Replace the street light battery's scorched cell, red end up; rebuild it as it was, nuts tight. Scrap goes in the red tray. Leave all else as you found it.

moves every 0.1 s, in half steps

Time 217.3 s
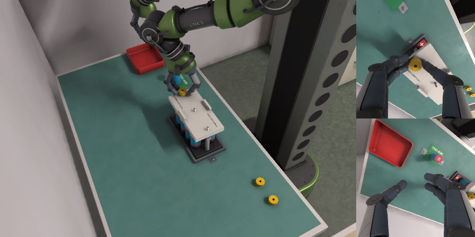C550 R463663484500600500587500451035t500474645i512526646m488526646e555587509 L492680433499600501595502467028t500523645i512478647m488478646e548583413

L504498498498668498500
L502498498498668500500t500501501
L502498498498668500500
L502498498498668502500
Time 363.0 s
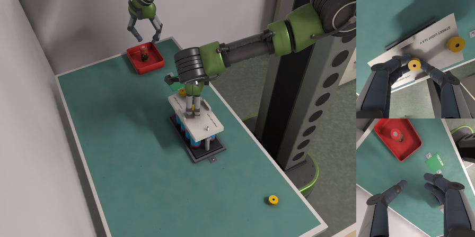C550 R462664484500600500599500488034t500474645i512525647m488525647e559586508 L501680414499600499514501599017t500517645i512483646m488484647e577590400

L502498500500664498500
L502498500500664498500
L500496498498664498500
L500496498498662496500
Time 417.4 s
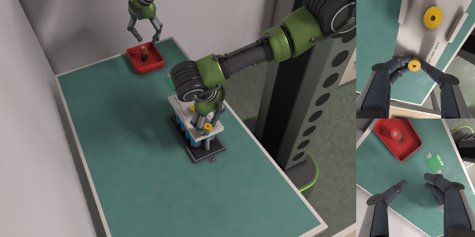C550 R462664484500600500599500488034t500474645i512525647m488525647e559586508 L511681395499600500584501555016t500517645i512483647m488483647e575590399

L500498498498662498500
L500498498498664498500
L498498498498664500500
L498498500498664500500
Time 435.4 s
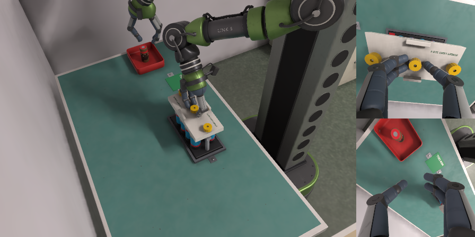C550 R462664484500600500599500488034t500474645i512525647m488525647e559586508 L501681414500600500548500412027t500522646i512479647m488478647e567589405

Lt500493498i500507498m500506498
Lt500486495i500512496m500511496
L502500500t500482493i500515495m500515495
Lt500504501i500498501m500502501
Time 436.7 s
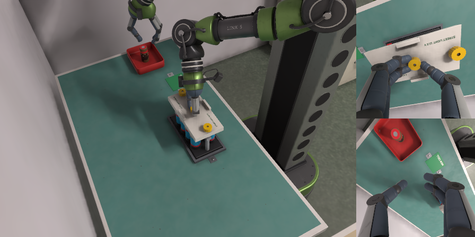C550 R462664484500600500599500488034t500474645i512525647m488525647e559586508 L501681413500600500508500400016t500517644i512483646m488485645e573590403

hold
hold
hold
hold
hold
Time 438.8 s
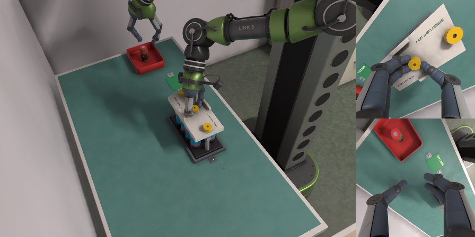C550 R462664484500600500599500488034t500474645i512525647m488525647e559586508 L500681413500600500466500406017t500518644i512482646m488485645e580590401

Lt500502500i500497500m500497500
Lt500503500i500496500m500496500
Lt500508500i500492500m500490500
Lt500518501i500484500m500481501
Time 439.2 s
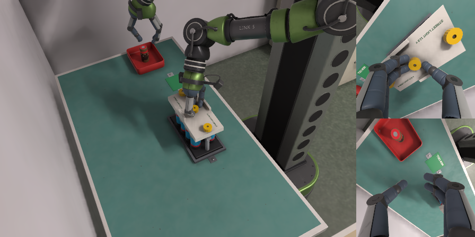C550 R462664484500600500599500488034t500474645i512525647m488525647e559586508 L501681413500600500466500406026t500522644i512478647m488480646e580590401

Li500484500m500482501
Lt500512501
Lt500505500
L502500500i500495500
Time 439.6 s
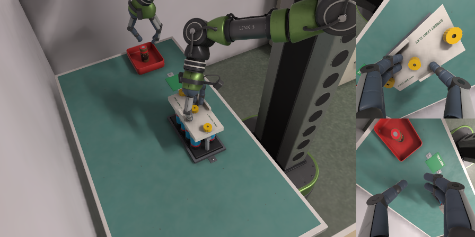C550 R462664484500600500599500488034t500474645i512525647m488525647e559586508 L501680413500600500466500406057t500538646i512466646m488463647e580590401

Li500494500
L502492500
L504476500i500493500
L504448500
L506418498
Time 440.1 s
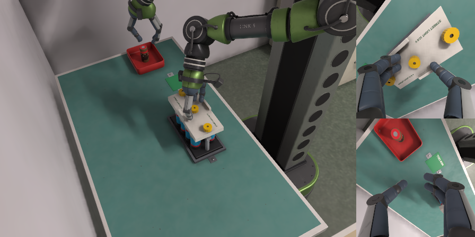C550 R462664484500600500599500488034t500474645i512525647m488525647e559586508 L501678413500600500466500406060t500539645i512460646m488463647e581590400

L514402488i500500501
L534406471i500502500
L561420445i500503500
L587434419
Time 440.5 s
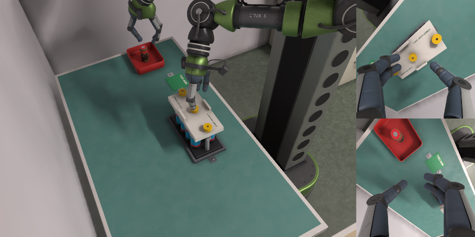C550 R462664484500600500599500488034t500474645i512525647m488525647e559586508 L504664410500600500466500406060t500539645i512461646m488462647e590590397

L604446404
L608454402
L595462413
L575470433
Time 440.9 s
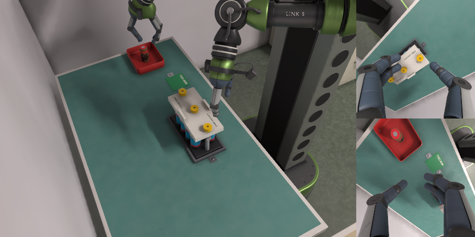C550 R462664484500600500599500488034t500474645i512525647m488525647e559586508 L520656395500600500466500406060t500539645i512462646m488462647e609586394

L551480457
L528488476
hold
hold
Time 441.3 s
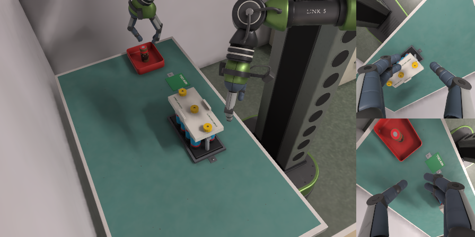C550 R462664484500600500599500488034t500474645i512525647m488525647e559586508 L526653390500600500466500406060t500539645i512462646m488462647e617583396

hold
hold
hold
hold
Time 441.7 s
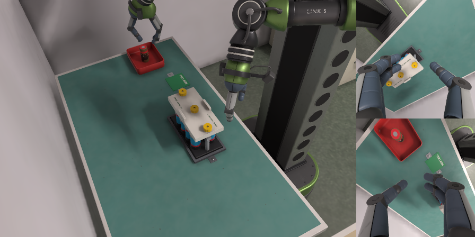C550 R462664484500600500599500488034t500474645i512525647m488525647e559586508 L526653389500600500466500406060t500539645i512462646m488462647e617583396

hold
hold
hold
hold
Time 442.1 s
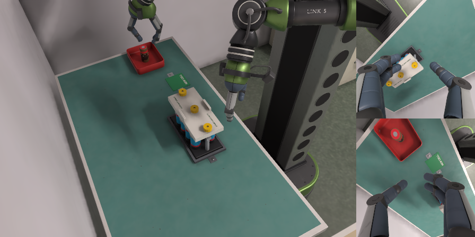C550 R462664484500600500599500488034t500474645i512525647m488525647e559586508 L526653389500600500466500406060t500539645i512462646m488462647e617583396

done
